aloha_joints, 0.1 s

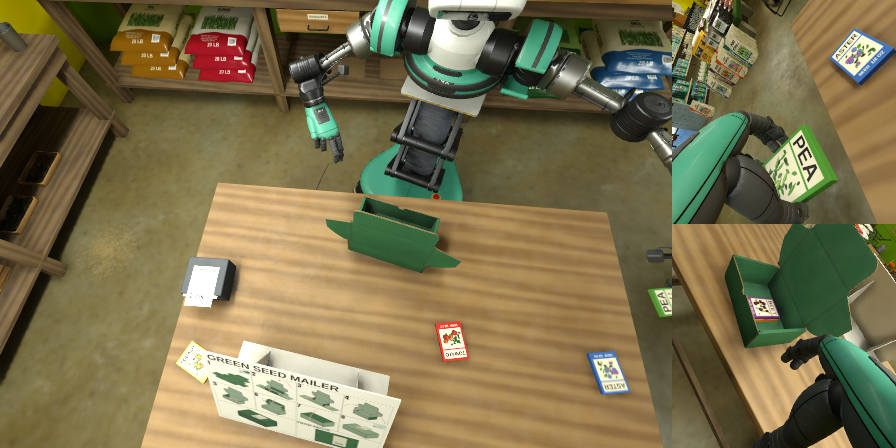R joints 47 48 -7 118 78 -99 -10, 473 -229 974, 0 -1 -100, 64 76 -1, 90, tips 15 -6 124, 24 99 125, 7 98 126, -10 41 66, -22 39 60. L joints 94 78 -78 55 66 -58 6, 515 746 906, -14 25 -96, -87 -49 0, 65, tips 13 -6 125, 24 -87 126, 7 -86 125, -10 -43 56, -22 -42 51. Torso joints 179. Base. Camera 1008 72 1778, -35 -20 -91, -42 91 -4
[1.641, 1.368, -1.361, 0.962, 1.155, -1.004, 0.104, 0.68, 0.013, -0.006, 0.125, 0.024, -0.087, 0.126, 0.007, -0.086, 0.125, -0.010, -0.043, 0.056, -0.022, -0.042, 0.051, 0.827, 0.839, -0.115, 2.063, 1.366, -1.727, -0.174, 0.93, 0.015, -0.006, 0.124, 0.024, 0.099, 0.125, 0.007, 0.098, 0.126, -0.010, 0.041, 0.066, -0.022, 0.039, 0.060, 0.179, 0.000, 0.000, 0.000]

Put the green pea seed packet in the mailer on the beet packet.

[1.652, 1.372, -1.350, 0.999, 1.154, -1.023, 0.093, 0.52, 0.015, -0.018, 0.125, 0.024, -0.086, 0.126, 0.006, -0.078, 0.124, -0.010, -0.043, 0.056, -0.021, -0.041, 0.051, 0.825, 0.839, -0.114, 2.063, 1.366, -1.727, -0.175, 0.93, 0.015, -0.005, 0.124, 0.024, 0.099, 0.125, 0.007, 0.099, 0.126, -0.010, 0.041, 0.066, -0.022, 0.039, 0.060, 0.179, 0.000, 0.000, 0.000]
